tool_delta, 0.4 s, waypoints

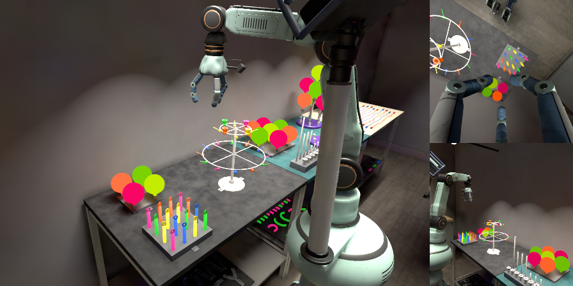R 3 258 903, 0 100 0, -72 0 -69, 57, tips 0 -25 147, 21 12 146, -51 30 147. Base. Camera 1579, 2 42 91, 100 -4 0

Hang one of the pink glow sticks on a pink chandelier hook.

R464559619498495517499t500500500i500500500m500500500 B500500500
